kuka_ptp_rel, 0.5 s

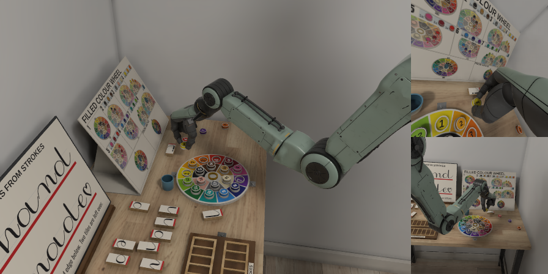R joints -4 17 90 -4 -69 6, 697 47 83, 1 -1 -100, 100 -3 1, 9, tips 20 37 148, 21 77 149, 8 53 77, -13 51 68. Torso joints 712. Base. Camera -24 707 815, 56 -59 -59, -72 -70 2

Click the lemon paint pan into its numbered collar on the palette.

PTP_REL {A1 -5.89, A2 -7.50, A3 5.28, A4 -3.66, A5 1.66, A6 6.55}
GRIP(0.0)
